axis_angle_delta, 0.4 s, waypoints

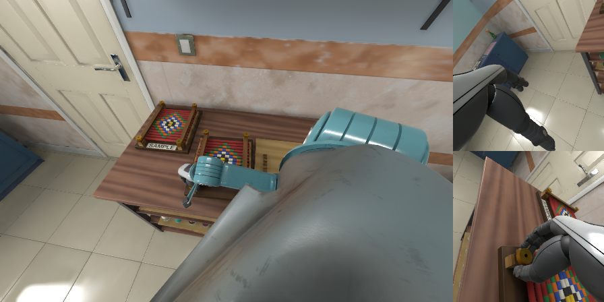R 365 -191 876, -1 -1 -100, 100 -9 -1, 32, tips 14 22 125, 24 69 126, 7 69 126. L 366 336 1105, 0 0 -100, -100 0 0, 96, tips 15 12 123, 21 -106 124, 4 -106 125. Base. Head -52 51. Camera 96 -60 1416, 39 -49 -78, -78 -62 0

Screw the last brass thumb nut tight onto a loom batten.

right position: 0.1 0.0 0.1; rotation: 0.02 0.00 1.00 49.8; gripper: 3.4; thumb: 0.0 -0.1 0.0; index: 0.0 0.2 0.0; middle: 0.0 0.2 0.0
left position: 0.0 0.0 0.0; rotation: 0.71 0.70 -0.09 0.1
base: 0.0 0.0 0.0
head: 0.1 0.0
